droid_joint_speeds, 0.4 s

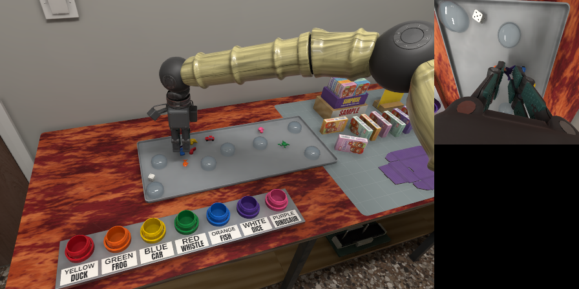R joints 113 14 55 75 -60 -70 -23, 879 1 76, 1 -1 -100, 95 -32 1, 19. Torso joints 507. Camera 238 147 647, 70 -29 -66, -35 -94 3

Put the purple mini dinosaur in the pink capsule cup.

[0.26, 0.37, -0.15, 0.72, -0.11, 0.20, 0.53, 1.00, -0.004]
